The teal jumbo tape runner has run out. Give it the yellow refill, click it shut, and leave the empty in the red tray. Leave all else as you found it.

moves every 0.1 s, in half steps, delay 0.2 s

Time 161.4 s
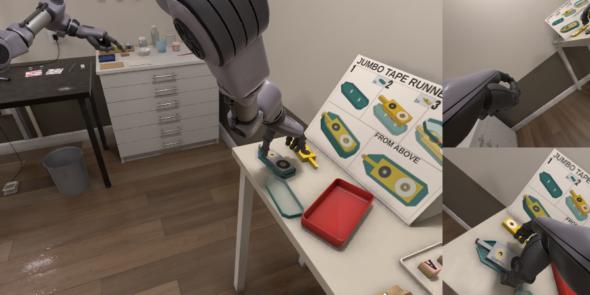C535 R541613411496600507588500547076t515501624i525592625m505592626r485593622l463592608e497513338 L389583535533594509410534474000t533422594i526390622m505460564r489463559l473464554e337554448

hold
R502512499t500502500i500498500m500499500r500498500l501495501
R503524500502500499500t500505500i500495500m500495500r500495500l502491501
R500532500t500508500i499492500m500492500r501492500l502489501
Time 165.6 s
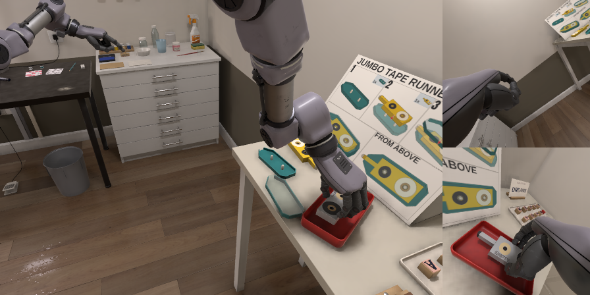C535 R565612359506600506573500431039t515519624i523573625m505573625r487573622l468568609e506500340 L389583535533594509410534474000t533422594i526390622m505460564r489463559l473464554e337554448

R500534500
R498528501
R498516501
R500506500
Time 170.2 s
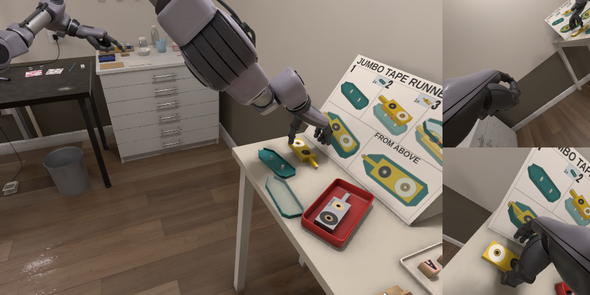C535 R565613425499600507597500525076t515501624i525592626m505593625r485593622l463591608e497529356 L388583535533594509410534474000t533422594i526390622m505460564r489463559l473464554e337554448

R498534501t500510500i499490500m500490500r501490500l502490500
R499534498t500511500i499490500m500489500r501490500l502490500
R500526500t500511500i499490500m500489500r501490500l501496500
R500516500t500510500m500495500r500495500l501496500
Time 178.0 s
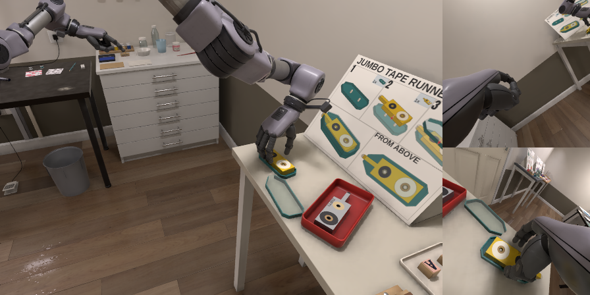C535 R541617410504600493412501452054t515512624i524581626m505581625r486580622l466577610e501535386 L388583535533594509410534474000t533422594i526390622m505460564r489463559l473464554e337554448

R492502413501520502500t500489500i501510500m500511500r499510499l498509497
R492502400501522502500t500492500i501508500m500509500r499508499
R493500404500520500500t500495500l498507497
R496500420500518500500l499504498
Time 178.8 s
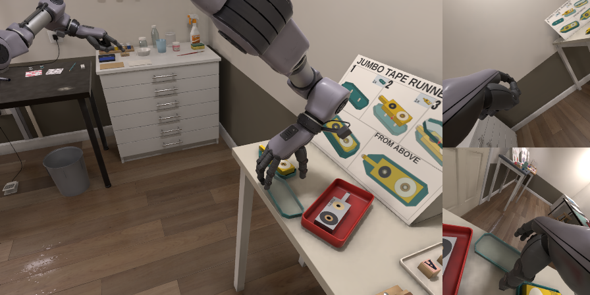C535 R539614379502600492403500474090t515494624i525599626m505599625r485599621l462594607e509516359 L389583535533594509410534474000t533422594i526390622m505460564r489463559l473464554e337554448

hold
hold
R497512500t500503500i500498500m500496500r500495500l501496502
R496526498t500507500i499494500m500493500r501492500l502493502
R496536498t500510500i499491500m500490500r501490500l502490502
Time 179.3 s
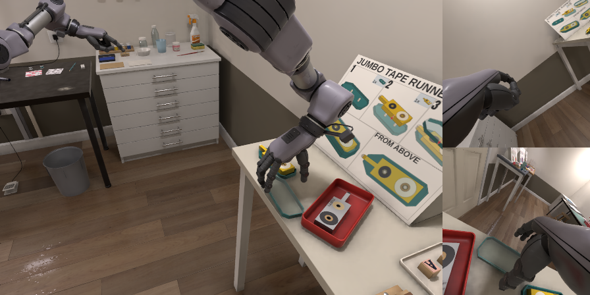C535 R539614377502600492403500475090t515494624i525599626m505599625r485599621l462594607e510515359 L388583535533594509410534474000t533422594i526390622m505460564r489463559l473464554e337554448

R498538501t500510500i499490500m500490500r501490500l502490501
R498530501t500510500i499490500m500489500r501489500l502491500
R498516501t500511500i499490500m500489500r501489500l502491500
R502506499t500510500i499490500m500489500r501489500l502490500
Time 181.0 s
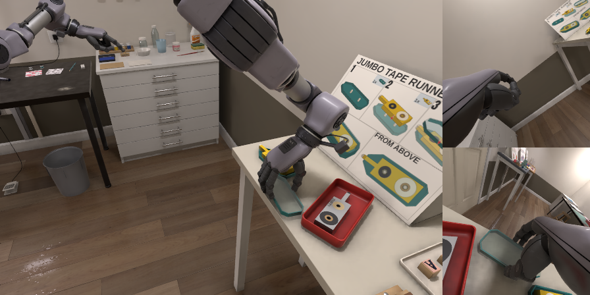C535 R538621377502600492403500475052t515513624i523580625m505580625r486579622l467573610e506522362 L388583535533594509410534474000t533422594i526390622m505460564r489463559l473464554e337554448

R504488564500486500500
R503498588501482502500
R505500603501480502500
R508500603500480500500
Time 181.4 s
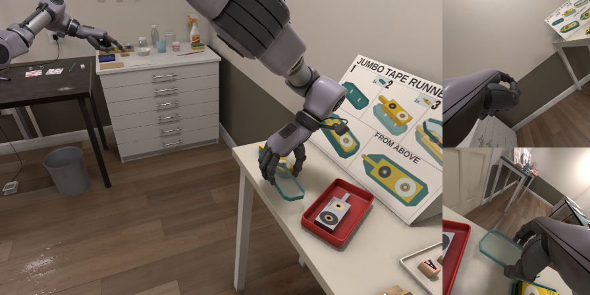C535 R539614385503600492405500469052t515513624i523580625m505580625r486579622l467572610e508519362 L389583535533594509410534474000t533422594i526390622m505460564r489463559l473464554e337554448

R507502593499480498500
R505504569499484498500
R502508546499490498500
R501512520
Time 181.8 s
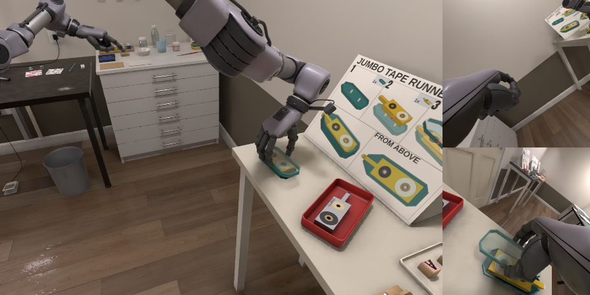C535 R540614406503600493410500455052t515513624i523580625m505580625r486579622l467572610e503532379 L388583535533594510410534474000t533422594i526390622m505460564r489463559l473464554e337554448

R501514507
hold
hold
R500500500
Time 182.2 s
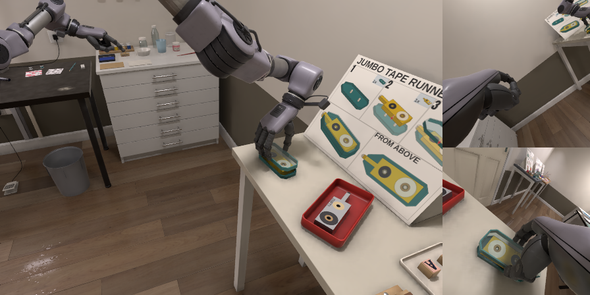C535 R540617412504600493413500452052t515513624i523580625m505580625r486579622l467572610e501535388 L388583535533594509410534474000t533422594i526390622m505460564r489463559l473464554e337554448

hold
hold
R500504500
R500508500
R500510500
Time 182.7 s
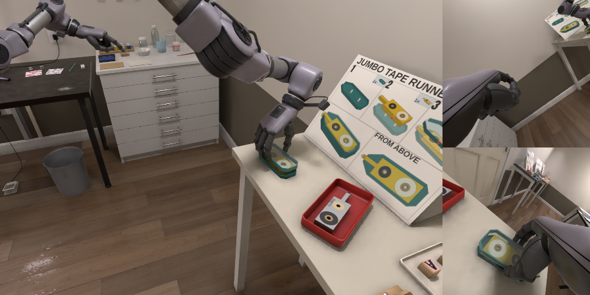C535 R540617412504600493413500452052t515513624i523580625m505580625r486579622l467572610e500536388 L388583535533594509410534474000t533422594i526390622m505460564r489463559l473464554e337554448

R500510500
R500510500500498500500
R500510500
R497510500
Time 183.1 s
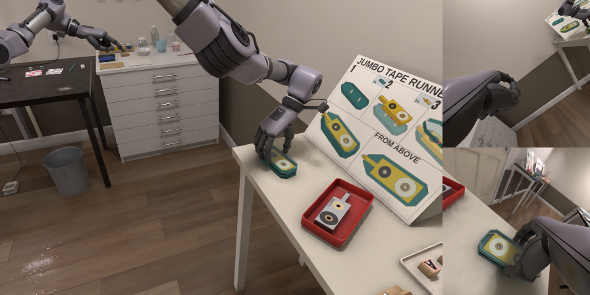C535 R540619412504600493413500451052t515513624i523580625m505580625r486579622l467572610e500536390 L388583535533594509410534474000t533422594i526390622m505460564r489463559l473464554e337554448

R496512498
R493514498
R490516498
R487520497
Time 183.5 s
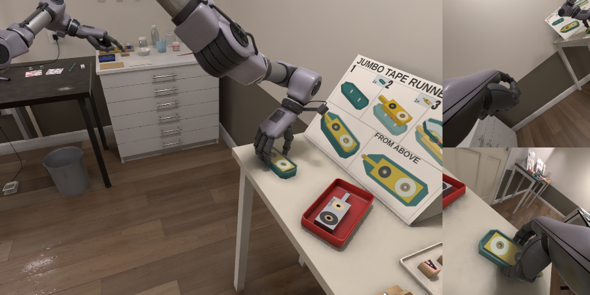C535 R540620412504600493413500451051t515513624i523580625m505580625r486579622l467572610e499537392 L389583535533594509410534474000t533422594i526390622m505460564r489463559l473464554e337554448

R487524497
R485528497
R494502499
R497502500
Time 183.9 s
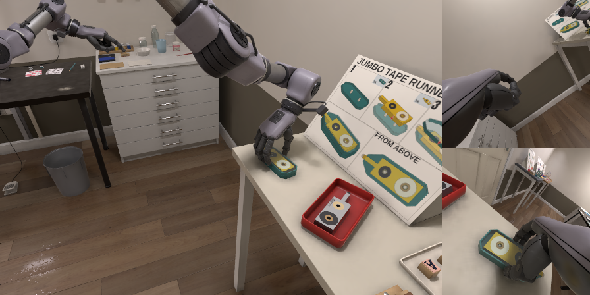C535 R540621412504600492413500451051t515513624i523579625m505579625r486578621l467572610e499537392 L389583535533594509410534474000t533422594i526390622m505460564r489463559l473464554e337554448

hold
R498504501
hold
hold
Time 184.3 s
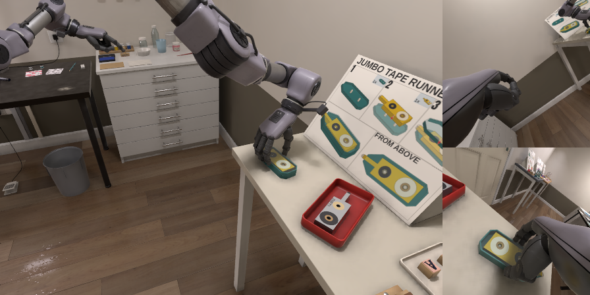C535 R540621412504600493413500451052t515513624i523579625m505579625r486579622l467572610e499537392 L389583535533594509410534474000t533422594i526390622m505460564r489463559l473464554e337554448

R497500500
R497494500
R500492500
R503490500
hold
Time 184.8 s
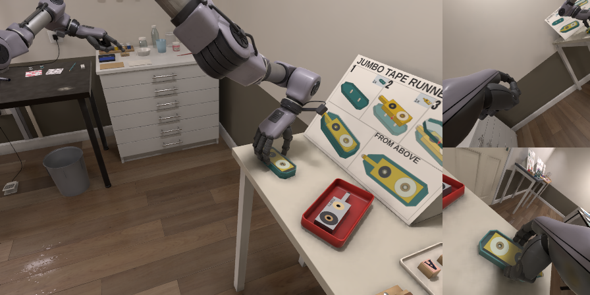C535 R540620412504600493413500451052t514513624i523579625m505579625r486579622l467572610e499537391 L388583535533594509410534474000t533422594i526390622m505460564r489463559l473464554e337554448

hold
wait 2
R500502500
R500506500
R500508500t505544487i498476495r500494499
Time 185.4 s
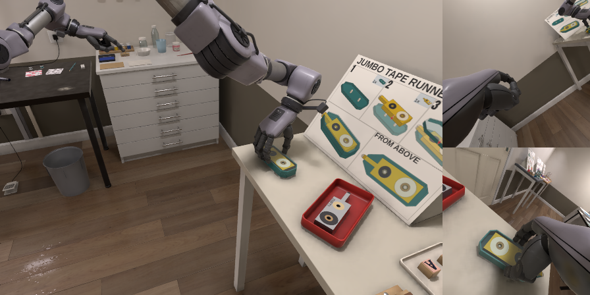C535 R540619412504600493413500451052t514513624i523579625m505579625r486579622l467572610e499537390 L388583535533594509410534474000t533422594i526390622m505460564r489463559l473464554e337554448

R500506500
hold
hold
R500502500t503534492i499482497m500489498r500495499
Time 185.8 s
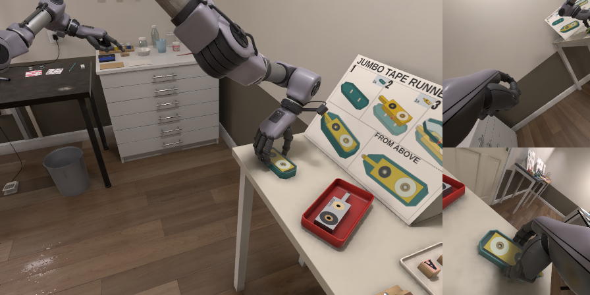C535 R540620412504600493413500451052t515513624i523579625m505579625r486579622l467572610e499537391 L388583535533594509410534474000t533422594i526390622m505460564r489463559l473464554e337554448

Rt501512499i499494500m500496500r500498500
Rt500499500i500501500m500501500r500501500
Rl500501500
R500500500i500501500m500501500r500501500l500502500
R500498500t500500499m500501500r500501500
R500496500t500498500i500503500m500503500r500503500l499504500
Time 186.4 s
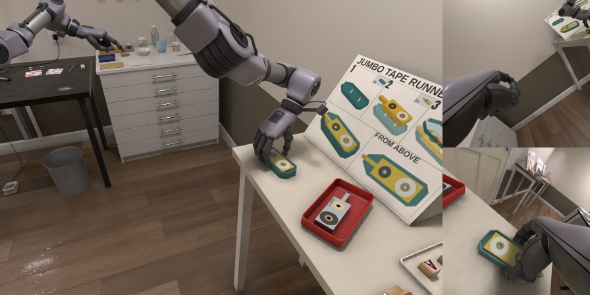C535 R540621412504600493413500451056t515510624i524581625m505581625r486580622l467573610e499537391 L388583535533594509410534474000t533422594i526390622m505460564r489463559l473464554e337554448

R500496500t500494500i501506500m500506500r499506500l498508500
R500490500t500492500i501509500m500509500r499509500l497513500
R500480500t500493500i501510500m500510500r499510500l497513499
R502462496t500494500i501509500m500509500r499509500l498509498
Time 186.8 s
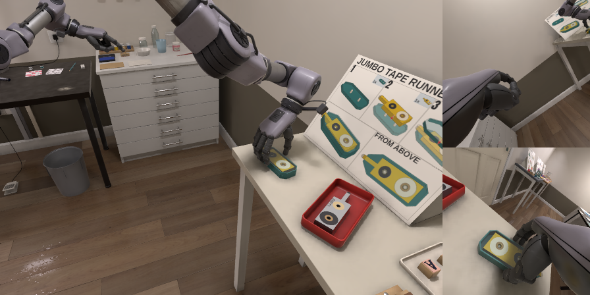C535 R540620412504600493413500451065t515506624i524586625m505586625r486585622l465580610e499537391 L388583535533594509410534474000t533422594i526390622m505460564r489463559l473464554e337554448

R504446492i500505500m500505500l499505498
R506442476i500501500m500501500r500501500
R511448463501502502500i500498500m500499500
R515454449
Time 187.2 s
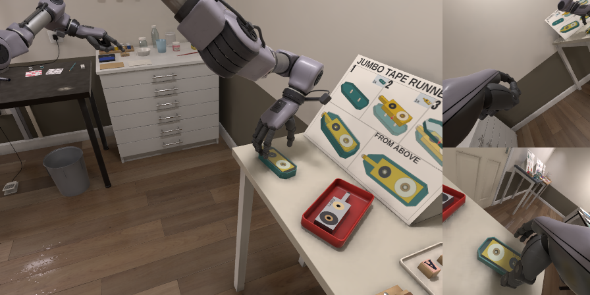C535 R540611411505600493413501451082t514499624i525596626m505595625r485595622l463591608e502533383 L388583535533594509410534474000t533422594i526390622m505460564r489463559l473464554e337554448

R515456443501500502500
R513466453
R507478471
R503490487
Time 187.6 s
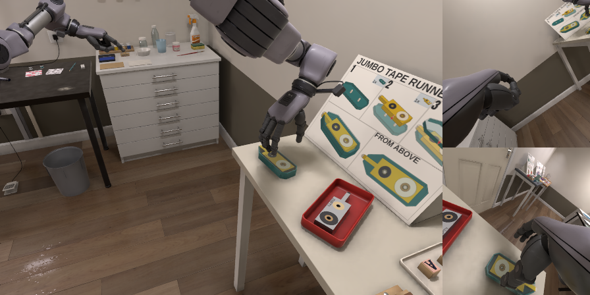C535 R543601400505600493413501451081t514499624i525594626m505595625r485594622l463590609e510520369 L389583535533594509410534474000t533422594i526390622m505460564r489463559l473464554e337554448

hold
hold
hold
hold
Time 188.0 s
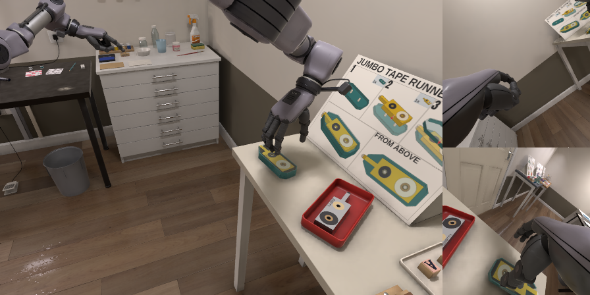C535 R544599398504600493413500451081t514499624i525594626m505595625r485594622l463590609e513513366 L388583535533594509410534474000t533422594i526390622m505460564r489463559l473464554e337554448

hold
hold
hold
hold
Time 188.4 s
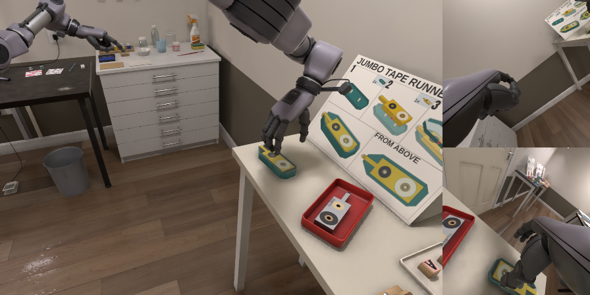C535 R544599398504600493413500451081t514499624i525594626m505595625r485594622l463590609e513513366 L388583535533594509410534474000t533422594i526390622m505460564r489463559l473464554e337554448

hold
hold
hold
hold
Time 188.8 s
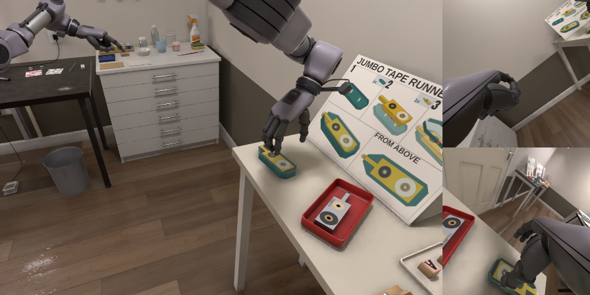C535 R544599398504600493413500451081t514499624i525594626m505595625r485594622l463590609e513514366 L388583535533594509410534474000t533422594i526390622m505460564r489463559l473464554e337554448

done
